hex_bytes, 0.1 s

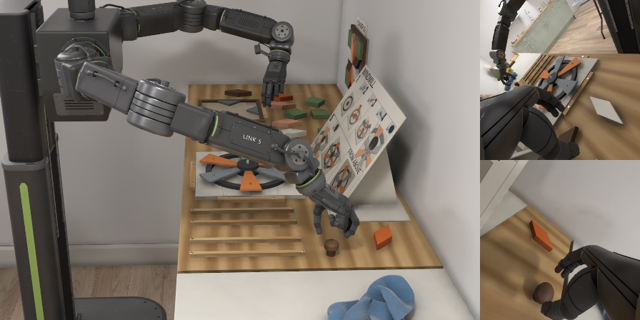R 208 727 1266, 0 100 0, 99 0 -12, 45, tips 13 10 105, 20 68 105, 5 68 105, -8 34 56, -18 33 50. L 96 663 1928, 0 100 -2, 28 1 96, 49, tips 13 -9 104, 20 -70 105, 6 -70 105, -9 -34 55, -18 -33 50. Base. Camera 787, 0 41 91, 100 -1 0

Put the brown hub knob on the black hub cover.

7FE7F784C800800800729800800800800800800800800800800800800800800800800800800800800800636800800800800800800800800800800800800800800800800800800
